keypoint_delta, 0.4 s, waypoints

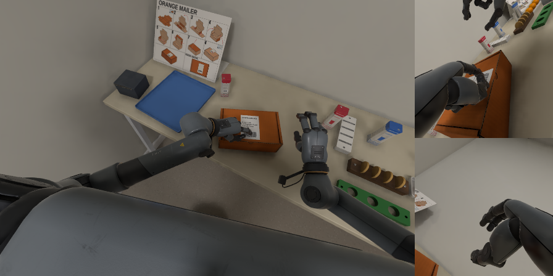R 307 475 320, 10 41 91, -3 -91 41, 51, tips 17 13 123, 27 81 125, 6 81 125, -13 40 66. L 109 591 338, 27 95 12, -88 30 -38, 0, tips 35 -78 95, 29 -110 121, 6 -40 65, -13 -38 59. Base. Camera 671, 0 87 50, 100 0 0

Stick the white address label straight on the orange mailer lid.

R500500500500504498500496502t500500500i500500500m500500500r500500500 L387428509t500501500i500500500m500500500r500500500 B500500500
